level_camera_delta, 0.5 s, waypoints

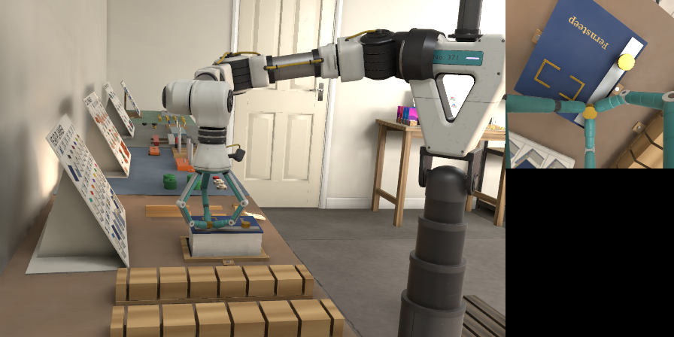R -74 372 1110, 1 100 0, 25 -1 -97, 15, tips 0 -13 167, 12 7 167, -12 7 167. Base. Camera 1222, 1 19 98, 100 -6 0

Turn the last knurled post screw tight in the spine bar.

R500499499500500500509t500495500i504503500m496503500 B500500500
